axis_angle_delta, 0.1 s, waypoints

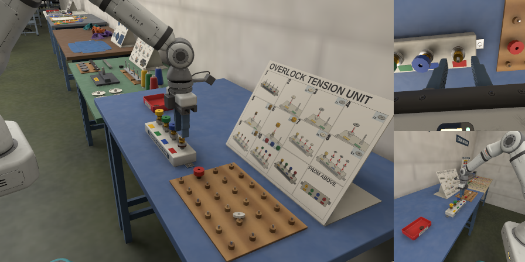R 535 -297 97, -1 0 -100, -19 -98 0, 38. Camera 79 -982 497, 54 72 -44, 80 -60 -1

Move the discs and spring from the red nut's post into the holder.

position: 0.1 0.2 -2.4; rotation: 0.99 0.09 0.10 0.3
